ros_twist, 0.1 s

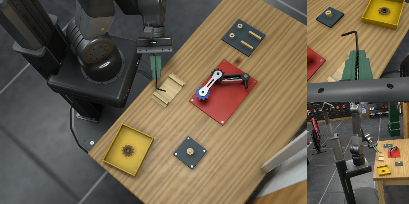R 287 -38 115, 22 -77 -60, -97 -26 -2, 3. Camera 494 -456 1109, -18 31 -94, 96 28 -9

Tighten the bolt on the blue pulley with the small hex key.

twist: {linear: {x: 0.030, y: -0.003, z: 0.032}, angular: {x: -0.26, y: 0.46, z: 0.46}}
gripper: {position: 0.000}
